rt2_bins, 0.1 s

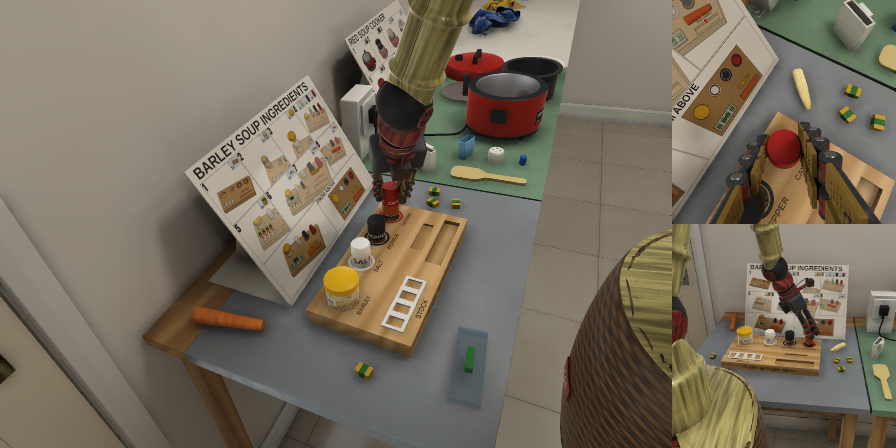R 540 -292 93, 20 -42 -88, -90 -45 1, 34. Camera 343 437 618, 32 -72 -62, -94 -34 -9

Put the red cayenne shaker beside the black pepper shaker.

0 128 128 128 128 128 128 205
